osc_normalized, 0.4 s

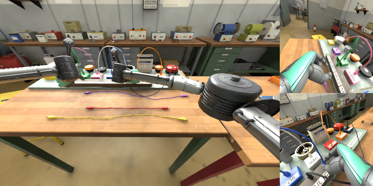R 696 67 925, 63 38 -68, 49 -87 -3, 1, tips 13 33 125, 17 54 126, 7 45 63, -10 43 56, -22 42 51. L 616 329 969, 74 -2 -68, 0 -100 3, 10, tips 15 -29 124, 15 -64 125, 7 -43 74, -10 -40 66, -21 -39 59. Base. Head 0 27. Camera 189 0 1222, 77 0 -64, 0 -100 0

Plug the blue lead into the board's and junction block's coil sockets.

[0.000, 0.000, 0.000, 0.000, 0.000, 0.000, 0.87, -0.002, -0.077, 0.011, -0.010, 0.082, 0.018, 0.000, 0.000, 0.011, 0.000, 0.000, 0.000, 0.000, 0.000, 0.000, 0.000, 0.000, 0.000, 0.000, 0.000, 0.000, 0.78, 0.000, 0.000, 0.000, 0.000, 0.000, 0.000, 0.000, 0.000, 0.000, 0.000, 0.000, 0.000, 0.000, 0.000, 0.000, 0.000, 0.000, 0.000, 0.000, 0.000]
